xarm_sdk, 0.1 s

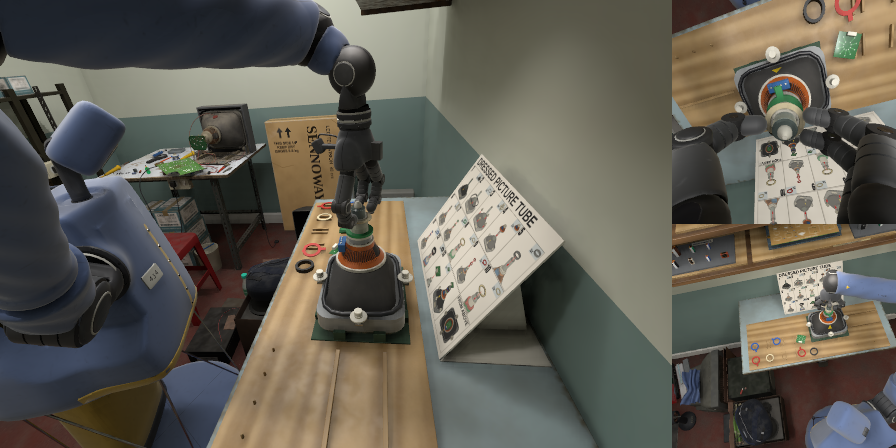R 667 -236 229, -1 0 -100, 61 80 -1, 40, tips 0 -32 159, 15 31 160, -15 31 160. Base. Camera 546 -787 522, 12 87 -48, 98 -18 -8
arm.set_servo_cartesian([667.5, -236.2, 229.0, -179.7, -0.5, 142.8])
arm.set_gripper_position(226)
arm.move_thumb(0.0, -31.9, 159.2)
arm.move_index(15.2, 31.1, 160.0)
arm.move_middle(-15.2, 31.0, 160.0)
base.move(0.0, 0.0, 0.0)

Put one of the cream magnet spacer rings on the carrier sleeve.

arm.set_servo_cartesian([667.3, -236.5, 213.7, -179.8, -0.5, 142.8])
arm.set_gripper_position(144)
arm.move_thumb(0.0, -26.0, 156.7)
arm.move_index(15.2, 26.2, 158.3)
arm.move_middle(-15.2, 26.0, 158.2)
